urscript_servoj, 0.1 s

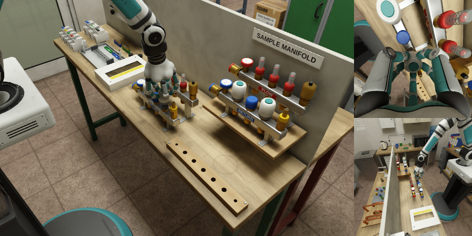R joints 11 28 119 10 26 58, 545 -76 158, 15 4 -99, 22 -98 -1, 34, tips 0 -24 145, 24 -7 145, 14 21 146, -15 22 146, -24 -8 146. Torso joints 841. Base. Camera 93 -744 768, 45 59 -68, 78 -62 -2
servoj([0.1941, 0.4836, 2.0719, 0.1672, 0.4545, 1.0098])
rq_move(199)
set_thumb([0.000, -0.024, 0.145])
set_index([0.024, -0.007, 0.145])
set_middle([0.014, 0.021, 0.146])
set_ring([-0.015, 0.022, 0.146])
set_little([-0.024, -0.008, 0.146])
set_torso([0.841])
set_base([0.000, 0.000, 0.0000])

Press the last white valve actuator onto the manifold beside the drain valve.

servoj([0.1962, 0.4976, 2.0718, 0.1794, 0.4392, 0.9944])
rq_move(224)
set_thumb([0.000, 0.001, 0.130])
set_index([-0.009, 0.002, 0.123])
set_middle([-0.006, -0.009, 0.122])
set_ring([0.006, -0.008, 0.122])
set_little([0.010, 0.005, 0.121])
set_base([0.000, 0.000, 0.0001])
